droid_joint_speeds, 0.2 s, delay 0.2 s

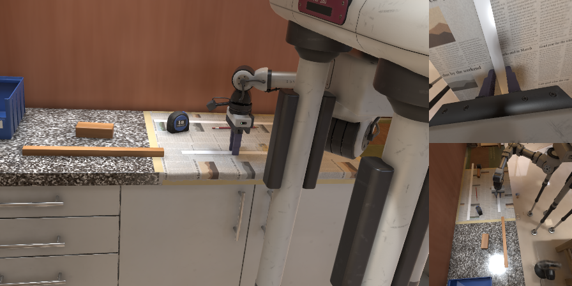R joints 47 94 -95 117 -88 84 -20, 669 89 12, 0 1 -100, 100 0 0, 23. Torso joints 620. Camera -533 463 542, 90 -23 -38, -21 -97 10

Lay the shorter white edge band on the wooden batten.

[0.02, 0.09, 0.13, 0.02, 0.13, 0.07, 0.00, 0.82, 0.000]
